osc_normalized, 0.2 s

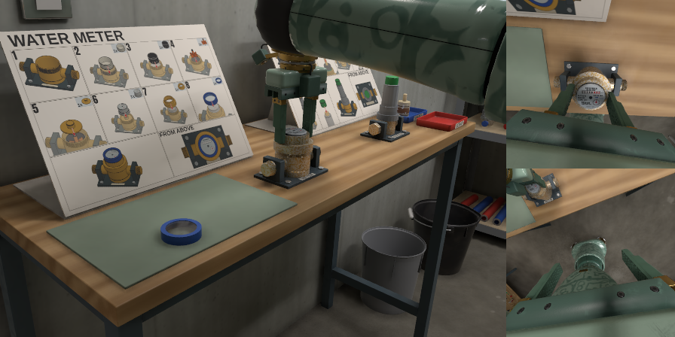R 398 -105 318, 0 0 -100, 0 -100 0, 110. L 611 50 79, 1 0 -100, -7 -100 0, 58. Base. Camera 37 673 319, 69 -63 -35, -67 -74 2

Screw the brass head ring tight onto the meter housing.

[0.000, 0.000, 0.000, 0.000, 0.000, 0.000, -1.00, -0.002, -0.001, -0.005, 0.001, -0.009, -0.481, 0.09, 0.000, 0.000, 0.000]
